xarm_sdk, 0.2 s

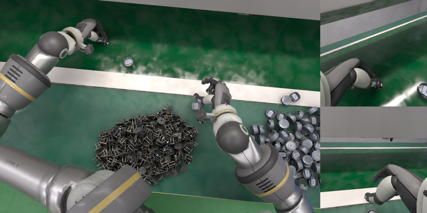R 621 255 80, -21 58 -79, 94 34 0, 18, tips 13 18 104, 13 61 105, 5 36 62, -8 34 55, -18 33 50. L 511 573 16, 28 -32 -90, -74 -67 0, 0, tips 13 -35 105, 14 -43 105, 5 -37 58, -8 -34 52, -18 -34 47. Camera 409 184 946, 10 12 -99, 77 -64 0
right.set_servo_cartesian([620.6, 254.9, 80.2, -179.9, -38.0, 109.7])
right.set_gripper_position(190)
right.move_thumb(12.7, 18.0, 104.3)
right.move_index(13.0, 60.9, 105.0)
right.move_middle(5.3, 36.4, 62.4)
right.move_ring(-8.4, 33.8, 55.5)
right.move_little(-18.1, 32.7, 50.2)
left.set_servo_cartesian([510.6, 572.7, 16.5, 179.7, -25.3, -48.0])
left.set_gripper_position(0)
left.move_thumb(12.6, -35.4, 105.1)
left.move_index(14.5, -42.7, 105.4)
left.move_middle(5.2, -36.6, 58.0)
left.move_ring(-8.1, -34.1, 51.9)
left.move_little(-17.9, -33.5, 46.6)

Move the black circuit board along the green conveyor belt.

right.set_servo_cartesian([620.7, 254.8, 80.2, -179.7, -38.1, 109.6])
right.set_gripper_position(192)
right.move_thumb(12.0, 18.2, 104.3)
right.move_middle(5.2, 35.9, 62.1)
right.move_ring(-8.4, 34.5, 55.3)
right.move_little(-17.6, 32.7, 50.8)
left.set_servo_cartesian([511.5, 570.6, 32.5, 179.7, -25.3, -48.5])
left.set_gripper_position(1)
left.move_thumb(12.9, -42.1, 103.1)
left.move_index(14.2, -37.8, 103.7)
left.move_middle(5.2, -36.6, 57.5)
left.move_ring(-8.2, -34.9, 51.0)
left.move_little(-17.7, -33.7, 46.2)
